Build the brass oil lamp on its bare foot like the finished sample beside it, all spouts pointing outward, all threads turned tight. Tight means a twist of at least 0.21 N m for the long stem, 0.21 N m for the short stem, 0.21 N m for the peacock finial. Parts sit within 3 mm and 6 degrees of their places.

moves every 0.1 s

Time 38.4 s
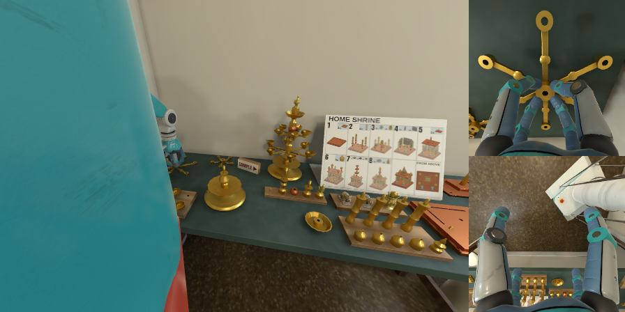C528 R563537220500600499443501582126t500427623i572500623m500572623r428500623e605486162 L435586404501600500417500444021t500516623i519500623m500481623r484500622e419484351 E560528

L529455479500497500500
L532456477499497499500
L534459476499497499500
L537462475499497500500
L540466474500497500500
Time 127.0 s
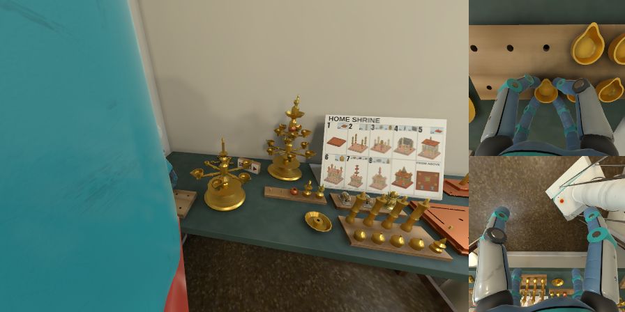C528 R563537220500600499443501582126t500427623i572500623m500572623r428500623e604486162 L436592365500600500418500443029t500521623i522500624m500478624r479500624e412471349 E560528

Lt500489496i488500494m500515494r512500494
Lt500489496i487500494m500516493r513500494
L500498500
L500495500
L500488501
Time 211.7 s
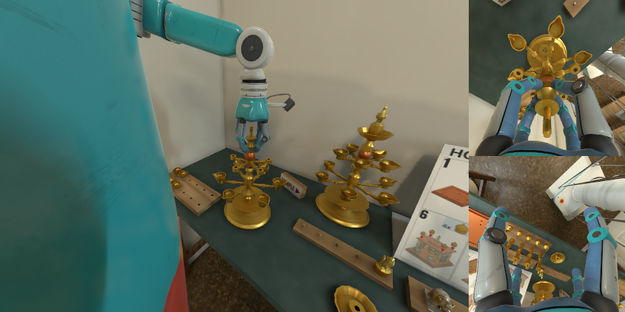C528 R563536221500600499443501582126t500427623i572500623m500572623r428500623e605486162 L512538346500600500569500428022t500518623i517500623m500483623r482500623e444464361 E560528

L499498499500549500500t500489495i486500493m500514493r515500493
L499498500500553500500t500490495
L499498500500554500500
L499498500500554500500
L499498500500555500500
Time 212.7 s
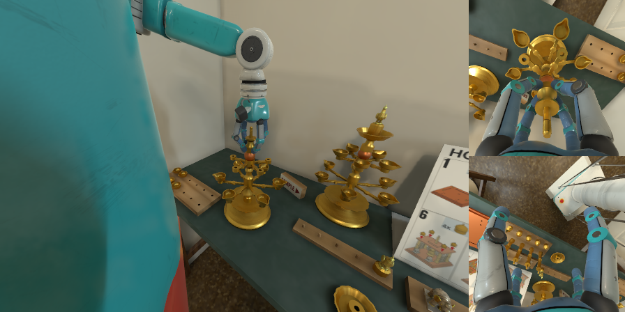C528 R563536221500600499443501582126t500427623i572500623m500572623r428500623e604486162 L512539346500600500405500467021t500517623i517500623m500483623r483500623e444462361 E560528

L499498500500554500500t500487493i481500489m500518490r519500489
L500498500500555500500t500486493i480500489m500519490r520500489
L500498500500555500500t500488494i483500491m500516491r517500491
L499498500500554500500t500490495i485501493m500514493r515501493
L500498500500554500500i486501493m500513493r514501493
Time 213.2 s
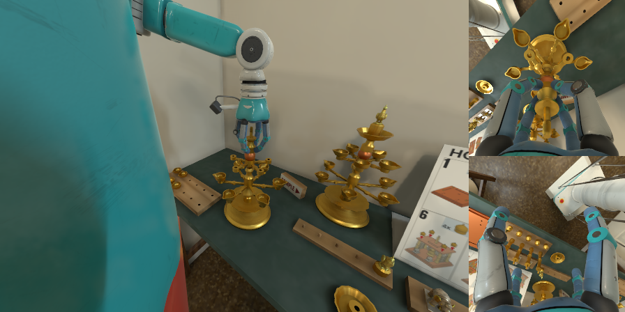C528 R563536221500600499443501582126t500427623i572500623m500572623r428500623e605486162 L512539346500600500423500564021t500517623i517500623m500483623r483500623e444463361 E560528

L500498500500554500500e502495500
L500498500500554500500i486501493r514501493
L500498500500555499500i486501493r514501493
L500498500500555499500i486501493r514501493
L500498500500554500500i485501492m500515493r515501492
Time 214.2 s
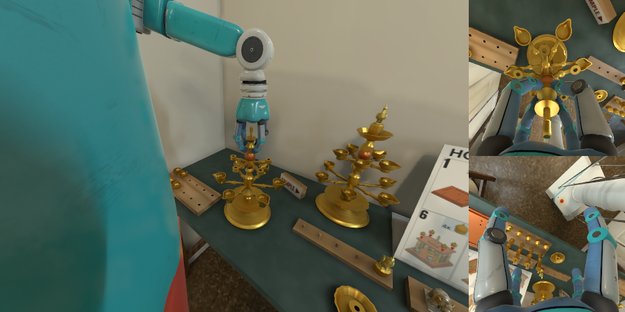C528 R563536221500600499443501582126t500427623i572500623m500572623r428500623e605486162 L512539346500600500592500538021t500517623i517500623m500483623r483500623e445462361 E560528

L499498500500544500500
L499498500500531499500
L500498500500517499500
Lt500491496i487501494m500513494r514501493
Li487501494r514501493
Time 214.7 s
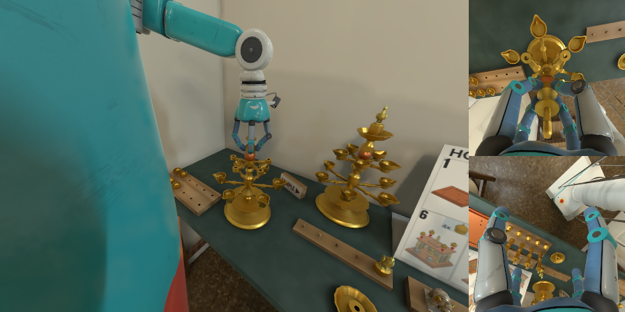C528 R563536221500600499443501582126t500427623i572500623m500572623r428500623e605486162 L512539346500600500599499490021t500517623i517500623m500483623r483500623e444462361 E560528

Lt500489494i485501492m500515492r517501491
Lt500491496i487501494m500513494r514501494
L500498500500499500500t500497499i496500498m500504498r505500498
L500498500500496500500t500501500i501500500m500499500r499500500
L500498500500489500500t500502500i502500500m500498500r498500500
L500499500500479500500t500503500i503500500m500497500r497500500e502497500
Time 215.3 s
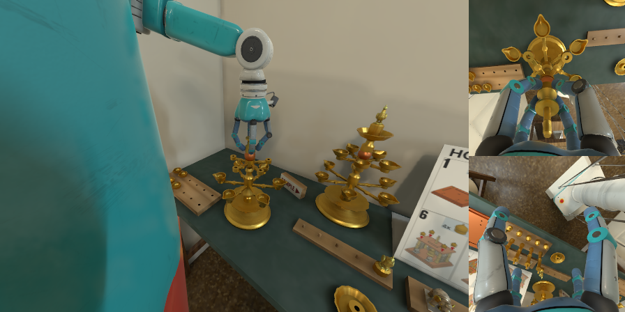C528 R563536221500600499443501582126t500427623i572500623m500572623r428500623e605486162 L512539347500600500600500502025t500519623i519500623m500480623r480500624e444462361 E560528

L499499499500464500500t500504500i504500500m500497500r497500500
L499499499500451500500
L499499499500446500500
L499499500500445500500i502500500m500499500
L499499500500445500500
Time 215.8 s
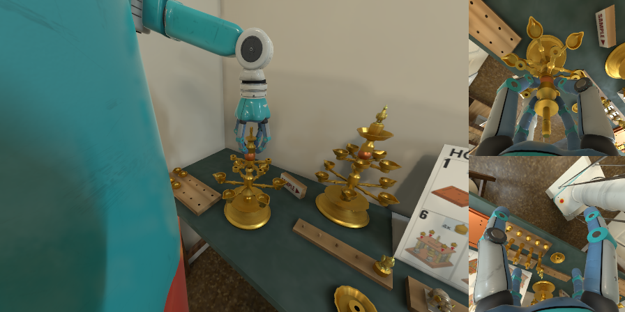C528 R563536221500600499443501582126t500427623i572500623m500572623r428500623e605486162 L512539347500600500558500582032t500523623i523500623m500478623r477500624e444462361 E560528

L499499499499444500500
L499499499499444500500
L500499500500445500500
L500499500500445500500e502498500
L499499499500444500500
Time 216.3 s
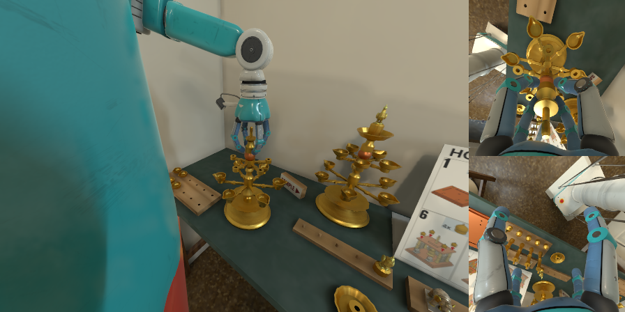C528 R563536221500600499443501582126t500427623i572500623m500572623r428500623e605486162 L512539347500600500457501590032t500523623i523500623m500477623r477500624e444462361 E560528

L499498499500444500500
L499499500500445500500
L499499500500445500500
L500498500500444500500
L500499499499445500500
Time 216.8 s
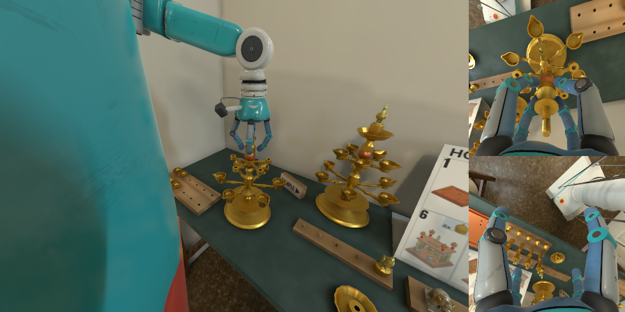C528 R563536221500600499443501582126t500427623i572500623m500572623r428500623e605486162 L512538347500600500400500508032t500523623i523500623m500477623r477500624e444462361 E560528

L499499499499445500500
L499499500500444500500e500498500
L499499500500444500500
L500498499500445500500
L499498499500445500500
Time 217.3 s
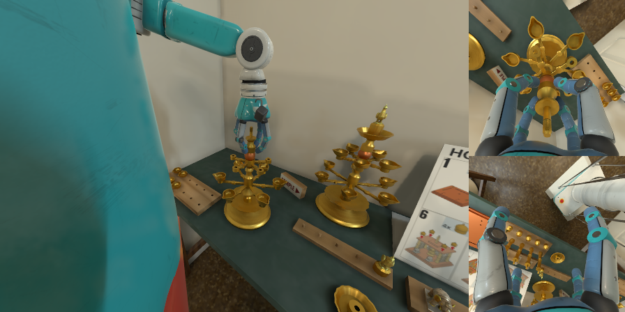C528 R563536221500600499443501582126t500427623i572500623m500572623r428500623e605486162 L512538346500600499443499418032t500523623i523500623m500477623r477500624e444463361 E560528

L499499500500444500500
L500499500500444500500
L500499499500445500500
L499499499500445500500
L499499500500445500500e500498500
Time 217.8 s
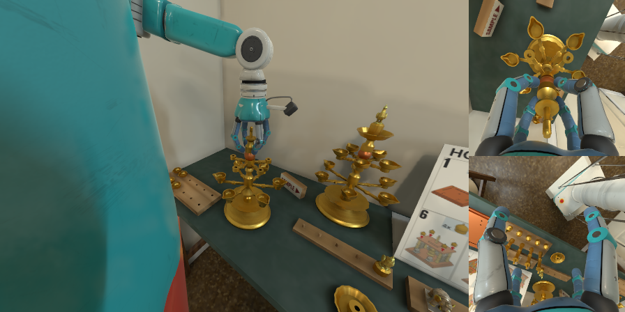C528 R563536221500600499443501582126t500427623i572500623m500572623r428500623e605486162 L512539346500600499543499410032t500523623i523500623m500477623r477500624e444464361 E560528

L500498500500446500500
L500498500500456500500
L499499499500469500500
L499499499500483500500
hold
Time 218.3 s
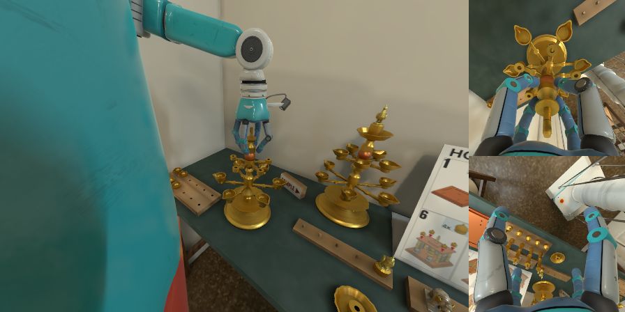C528 R563536221500600499443501582126t500427623i572500623m500572623r428500623e605486162 L512539346500600499587500451032t500523623i523500623m500477623r477500624e444464361 E560528

hold
L500499500500501500500t500495500i496500500m500505500r505500500
L500499500500503500500i495500500r506500500
L499498500501506500500t500495500i495500500m500506500r506500500
L499498500501509500500t500497500i494500500m500501500r502500500
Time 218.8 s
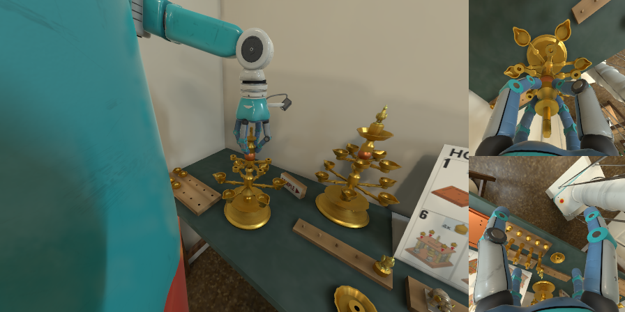C528 R563536221500600499443501582126t500427623i572500623m500572623r428500623e605486162 L512539346500600500584500445025t500519624i520500624m500480624r480500625e444464361 E560528

L499499500500517500500t500498499i499500499m500502499r503500498
L500499500500527500500t500493497i491500496m500510496r511500495
L499499500500540500500t500488494i485500492m500518491r519500491
L499499500500551500500m500517492
L499498500500555500500r517500492
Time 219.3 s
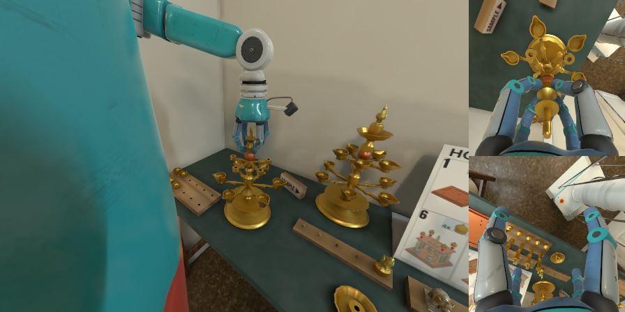C528 R563536221500600499443501582126t500427623i572500623m500572623r428500623e605486162 L512539346500600500528500404023t500518623i518500623m500482623r482500624e444464361 E560528

L499498500500556500500t500488494i484500492m500517491r519500490e500495500
L499498500500557500500t500489495i486500494m500515493r517500492
L499498500500557500500t500488494i484500492m500517491r519500490
L499498500500556500500t500489495i486500494m500515493r517500492
L500498501500556500500i486500493
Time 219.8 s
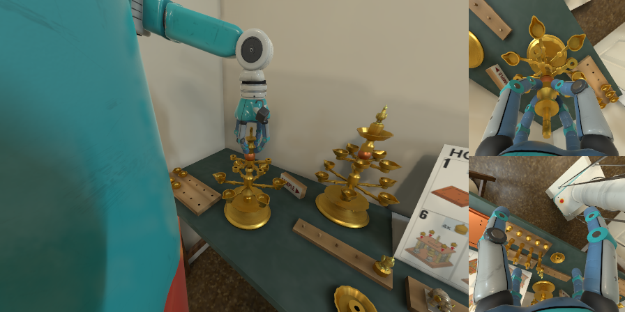C528 R563536221500600499443501582126t500427623i572500623m500572623r428500623e605486162 L512539346500600499430500429023t500518623i518500623m500482623r482500624e444463361 E560528

L500498501500556500500i485500493m500516492
L500498500500556499500
L500498500500556499500t500487493i483500491m500518490r519500490
L500498500501556500500t500486493i481500490m500520489r521500489
L500498500501557500500t500487494i483500491m500518491r519500490e502497500
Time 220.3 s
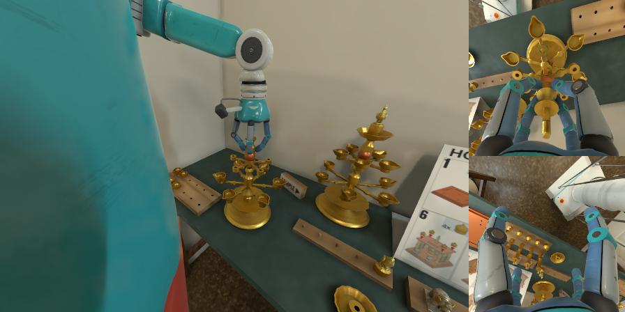C528 R563536221500600499443501582126t500427623i572500623m500572623r428500623e605486162 L512539346500600500401500516022t500518623i518500623m500482623r482500623e444463361 E560528

L500498500500557500500t500489495i485500493m500516492r517500492
L500498500500556500500
L500498500500556500500t500490495i486500493m500515493r516500492
L500498500500557500500r515500493
L500498500500557500500t500489495i484500492m500517492r517500492
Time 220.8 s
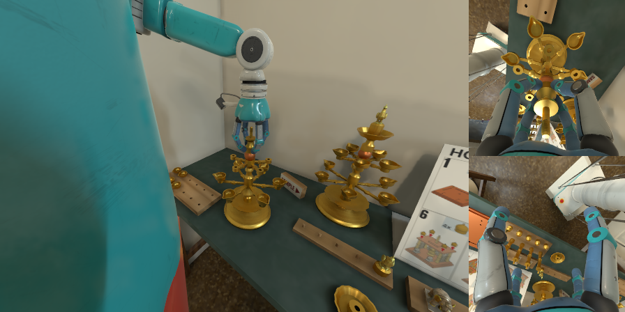C528 R563536221500600499443501582126t500427623i572500623m500572623r428500623e605485162 L512539347500600499477501597021t500517623i518500623m500482623r483500623e444462361 E560528

L499498500500556500500t500488494i482500491m500519490r518500491
L499498500500555500500t500487493i480500489m500521489r520500489e501496500
L499498500500550500500
L499498500501543499500
L499498500501535499500
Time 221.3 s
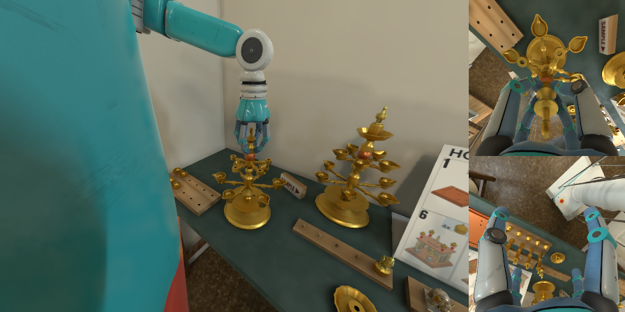C528 R563537221500600499443501582126t500427623i572500623m500572623r428500623e605486162 L512539347500600500562500579021t500516622i518500623m500482623r484500623e445462361 E560528

L499498500500529500500
L499498500500524500500
L499498500500519500500
L499498500500511500500
L499498500500505500500
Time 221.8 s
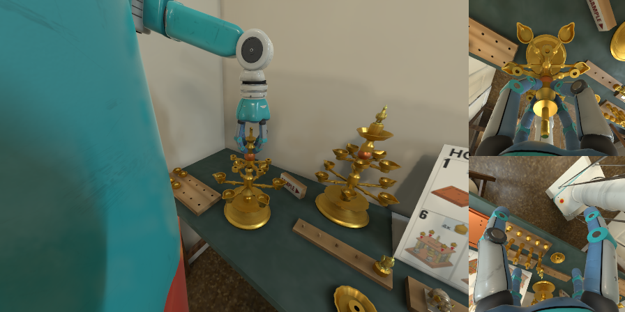C528 R563537221500600499443501582126t500427623i572500623m500572623r428500623e604486162 L512539346500600499582500557022t500516622i519500623m500481624r484500623e445462361 E560528

hold
hold
Lt500491496i483500492m500518491r514500493
L497498500500500501500t500497499i494500498m500506498r505500498
Lt500501500i501500500m500499500r499500500
L497497500500501500500t500502500i502500500m500498500r498500500
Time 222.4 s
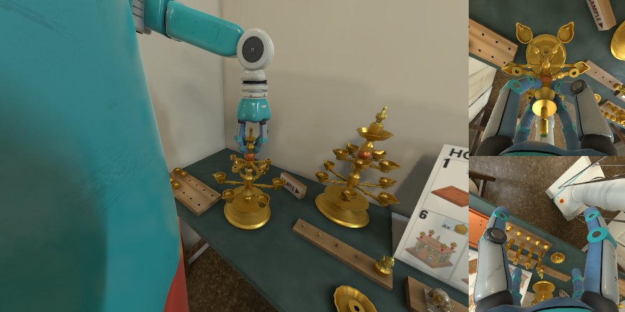C528 R563537221500600499443501582126t500427623i572500623m500572623r428500623e604486162 L513539346500600499583500556024t500516623i520500623m500479624r483500623e445462361 E560528

L497496500t500503500i503500500m500497500r497500500
L498493500t500504499i504500499m500497499r497500499
L499485499t500510500i507500500m500494499r490500499
L499476499t500508500r490500499
L499467500r493500500
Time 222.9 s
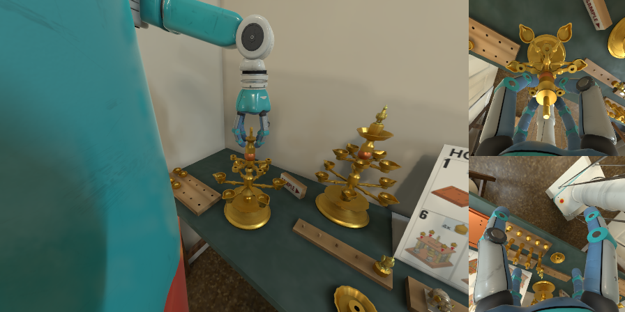C528 R563537221500600499443501582126t500427623i572500623m500572623r428500623e604486162 L512533347500600499583500555039t500526623i526500623m500474623r474500623e443459361 E560528

L499461501r498500500
L496463506500498500500t500501501
L492471515501494500500
L488489527501485501500
L486507536500475501500m500501500
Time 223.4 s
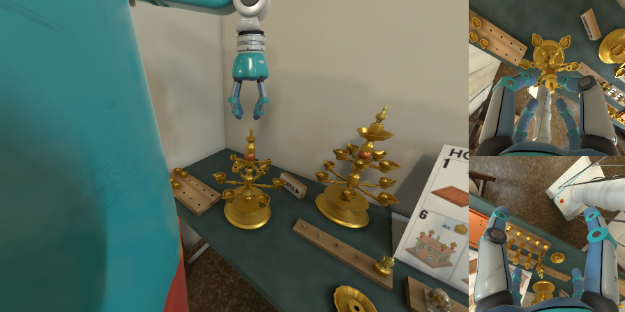C528 R563537221500600499443501582126t500427623i572500623m500572623r428500623e605486162 L509518354500600500577500564043t500528623i528500623m500472623r472500623e438452358 E560528

L482522540501468501500
L479530540502465501500
L475534538502464500500
L472537534502464500500
L470538530502463500500
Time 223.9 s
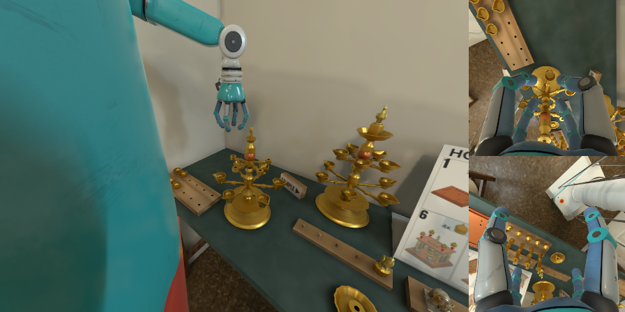C528 R563537221500600499443501582126t500427623i572500623m500572623r428500623e605486162 L497534375498600501521499598042t500528624i528500623m500473623r472500623e433454357 E560528

L468539526502463500500
L465539522503464500500
L462539517503464500500
L459538512503463500500
L457536509503463500500e496504499
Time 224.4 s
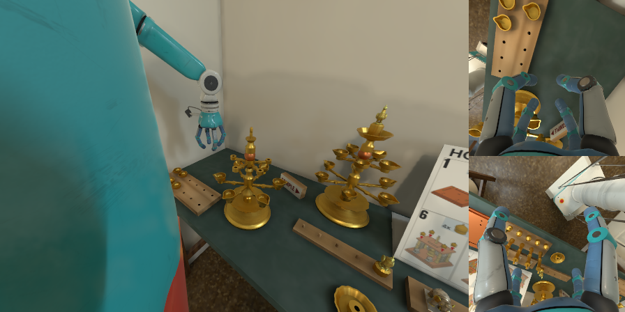C528 R563537221500600499443501582126t500427623i572500623m500572623r428500623e605486162 L478557386496600503452495588042t500528624i528500623m500473623r472500623e429458357 E560528

L455534505503464500500
L454532502503464499500
L450530498503463499500
L449527496504463499500
L449522495504465499500
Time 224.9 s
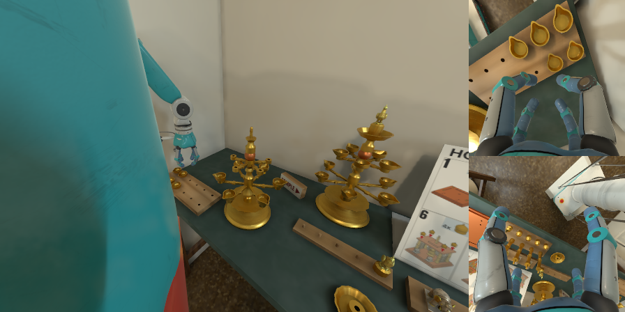C528 R563536221500600499443501582126t500427623i572500623m500572623r428500623e605486162 L451575387494600505407492536042t500528624i528500623m500473623r472500623e425461355 E560528

L451518496504467499500
L457512498503473499500
L464507500502480499500
L475503502501489500500
L485501502
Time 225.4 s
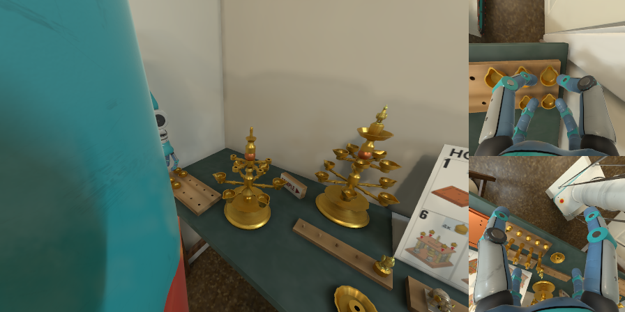C528 R563536221500600499443501582126t500427623i572500623m500572623r428500623e605486162 L430582386492599507401493492042t500528624i528500623m500473623r472500623e422462354 E560528

L493500501500500500500
hold
L500498500500500500500
hold
hold
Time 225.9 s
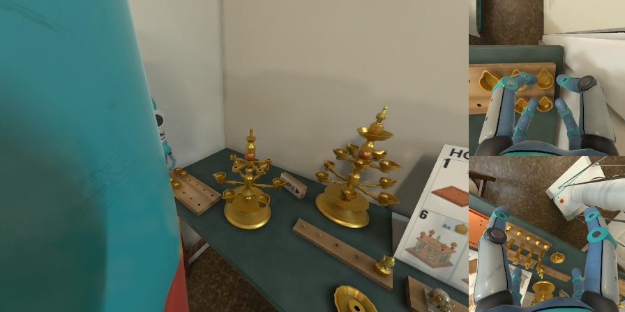C528 R563536221500600499443501582126t500427623i572500623m500572623r428500623e605486162 L428582386492599507401493491042t500528624i528500623m500473623r472500623e421463354 E560528

L500499499
L500502499
L500506499
L499512499500501500500
L499518499
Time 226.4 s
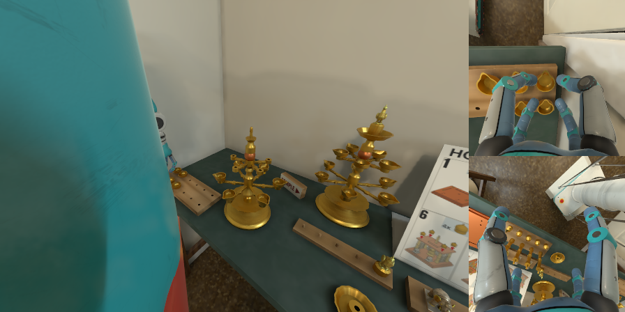C528 R563536221500600499443501582126t500427623i572500623m500572623r428500623e605486162 L428585386492599507401493492042t500528624i528500623m500473623r472500623e422465354 E560528

L500518500
L500512500
L500505500
hold
hold
Lt500495500i495500500m500504500r504500500
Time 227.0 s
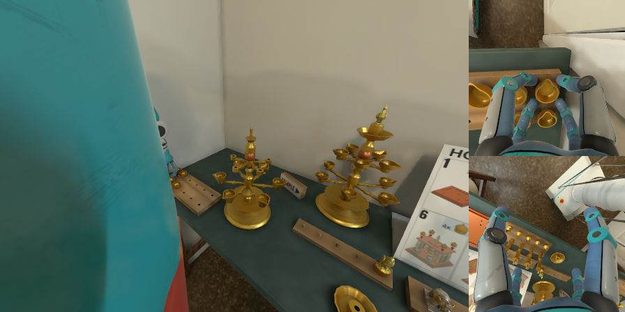C528 R563536221500600499443501582126t500427623i572500623m500572623r428500623e605486162 L428591386492599507401493492042t500528624i528500623m500473623r472500623e423471355 E560528

Lt500494500m500505500
Lt500494500i495500500m500505500r505500500
Lt500494500i494500500m500505500r505500500
Lt500494500i495500500m500505500r505500500
Lt500498500i494500500m500505500r505500500
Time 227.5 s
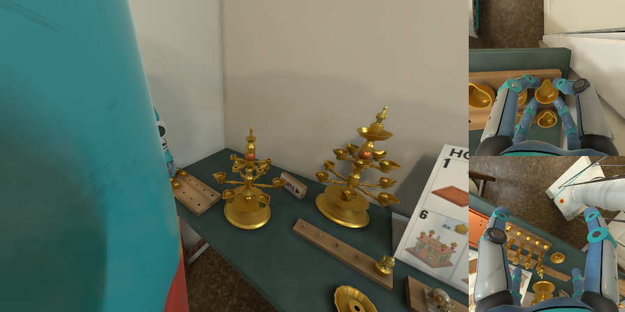C528 R563536221500600499443501582126t500427623i572500623m500572623r428500623e605486162 L428591386492599507401492492029t500520624i521500624m500478624r478500623e423471355 E560528

Lt500497499i497500499m500503499r501500500
Lt500494497i492500496m500508496r506500497
Lt500490495i488500494m500512494r511500495
Lt500489494i486500493m500515493r514500493
Lt500489495m500514494r513500494
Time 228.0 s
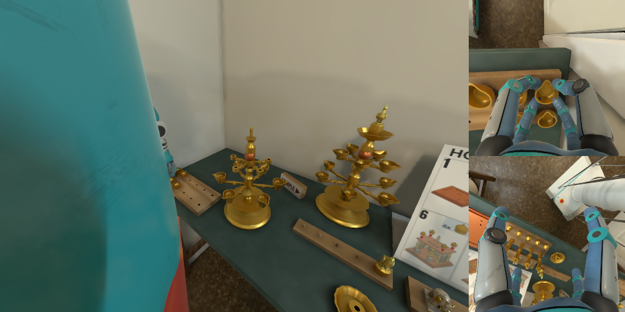C528 R563536221500600499443501582126t500427623i572500623m500572623r428500623e605486162 L428591386492599507401492492026t500519623i520500623m500479623r479500622e423471355 E560528

L500496500t500490496
L500493500r512500495
L500487500
L501483500
L511483499
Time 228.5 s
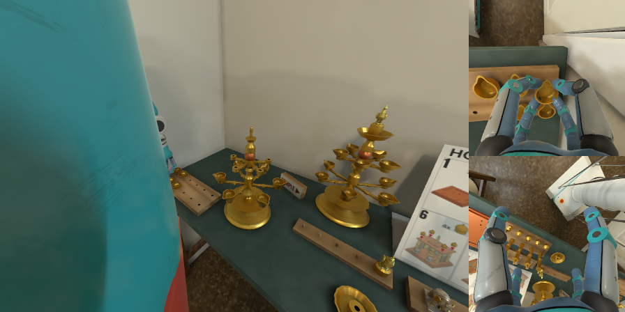C528 R563536221500600499443501582126t500427623i572500623m500572623r428500623e605486162 L429586386492599507401492492026t500519623i520500623m500479623r479500622e422467354 E560528

L521484499
L531482498500501500500
L538477496500502500500
L543472492500502500500
L546468488500502500500
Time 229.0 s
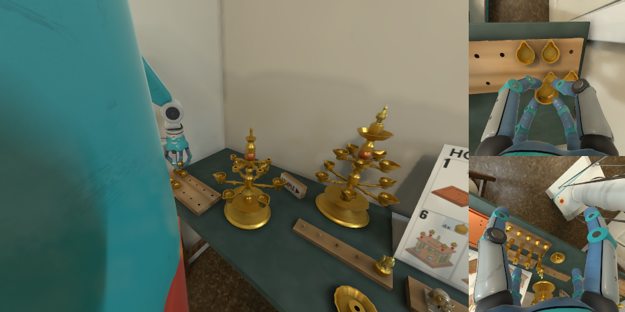C528 R563536221500600499443501582126t500427623i572500623m500572623r428500623e605486162 L449573384492599507400492495026t500519623i520500623m500479623r479500622e424459354 E560528

L546466482499502500500
L545465476499502500500
L542465470500502500500
L538466466500502500500
L534467461500503499500
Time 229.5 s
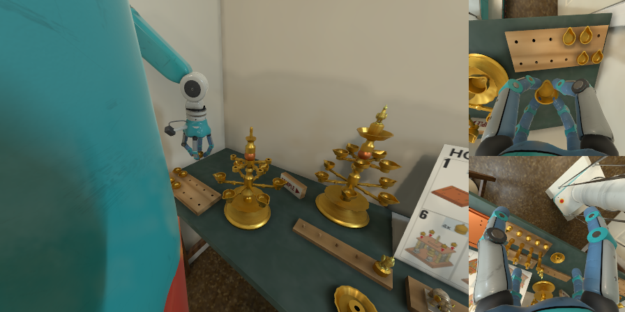C528 R563536221500600499443501582126t500427623i572500623m500572623r428500623e605486162 L472555368492599508400492499026t500519623i520500623m500479623r479500622e424452353 E560528

L531468457
L529471454499502500500
L528474453499502500500
L530477454500502500500e519509510
L532481459500502500500
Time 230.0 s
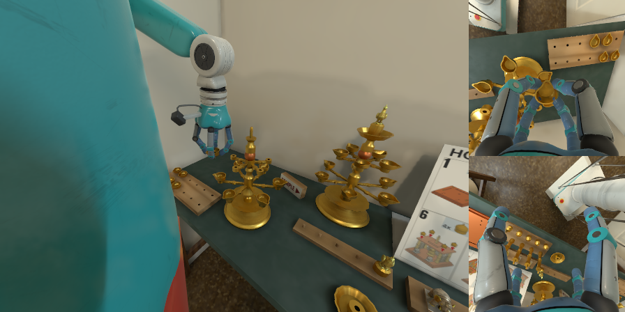C528 R563536221500600499443501582126t500427623i572500623m500572623r428500623e605486162 L487541346493599508400492503026t500519623i520500623m500479623r479500622e429453355 E560528

L534486471500502500500
L533492483499502500500
L525496493
L515498499
L506498500
